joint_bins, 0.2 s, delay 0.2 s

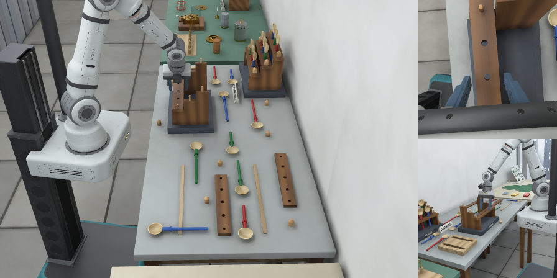R joints -43 14 127 33 32 94, 335 343 989, -7 33 -94, 98 19 0, 55. Torso joints 517. Base. Camera 722 -1274 1969, -12 79 -60, 99 16 0

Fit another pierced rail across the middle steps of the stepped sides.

141 132 109 115 147 130 148 128 128 128 128
